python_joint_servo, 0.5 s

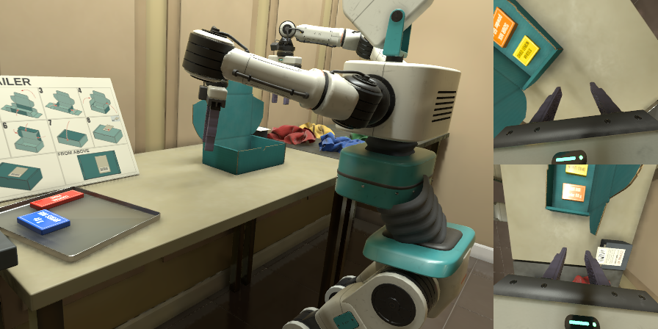R joints 125 24 -119 63 -56 94 -57, 556 -205 211, 0 0 -100, 100 -3 0, 46. L joints 110 51 -99 105 -82 90 -75, 474 245 110, 12 2 -99, -79 61 -8, 72. Torso joints 253. Base. Camera -286 968 334, 62 -74 -26, -75 -66 8
right.servo_j([2.183, 0.415, -2.073, 1.095, -0.980, 1.637, -0.988])
right.gripper.move(0.046)
left.servo_j([1.911, 0.887, -1.724, 1.826, -1.439, 1.570, -1.304])
left.gripper.move(0.072)
torso.move(0.253)
base.move(0.000, 0.000, 0.000)

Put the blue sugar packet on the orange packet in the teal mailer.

right.servo_j([2.184, 0.414, -2.073, 1.093, -0.980, 1.639, -0.988])
left.servo_j([1.905, 1.224, -1.724, 1.830, -1.497, 1.572, -0.988])
